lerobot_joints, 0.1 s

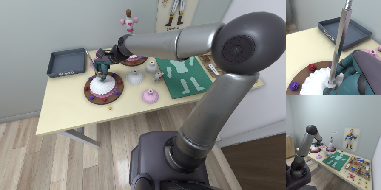R joints 7 23 50 102 28 34 -26, 382 382 87, -38 30 -88, 62 78 0, 10, tips 17 30 124, 16 64 125, 6 45 63, -10 43 56, -22 42 50. Torso joints 436. Base. Camera 10 156 546, 52 2 -86, 3 -100 0
{"j1.pos": 7.2, "j2.pos": 22.5, "j3.pos": 50.2, "j4.pos": 102.3, "j5.pos": 28.2, "j6.pos": 33.5, "j7.pos": -25.8, "grip.pos": 10, "thumb_x.pos": 16.7, "thumb_y.pos": 29.7, "thumb_z.pos": 124.3, "index_x.pos": 15.8, "index_y.pos": 64.3, "index_z.pos": 125.1, "middle_x.pos": 6.3, "middle_y.pos": 45.0, "middle_z.pos": 62.7, "ring_x.pos": -9.9, "ring_y.pos": 43.2, "ring_z.pos": 56.0, "little_x.pos": -21.9, "little_y.pos": 41.9, "little_z.pos": 50.5, "t1.pos": 436.2, "forward.pos": 0.0, "left.pos": 0.0, "turn_left.pos": 0.0}

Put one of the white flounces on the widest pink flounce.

{"j1.pos": 7.2, "j2.pos": 22.3, "j3.pos": 50.2, "j4.pos": 102.1, "j5.pos": 28.1, "j6.pos": 33.9, "j7.pos": -25.6, "grip.pos": 13, "thumb_x.pos": 16.8, "thumb_y.pos": 28.5, "thumb_z.pos": 124.1, "index_x.pos": 15.7, "index_y.pos": 65.3, "index_z.pos": 124.5, "middle_x.pos": 6.3, "middle_y.pos": 45.0, "middle_z.pos": 62.6, "ring_x.pos": -10.1, "ring_y.pos": 43.0, "ring_z.pos": 56.0, "little_x.pos": -21.4, "little_y.pos": 41.5, "little_z.pos": 50.7, "t1.pos": 436.2, "forward.pos": -0.1, "left.pos": 0.1, "turn_left.pos": 0.0}
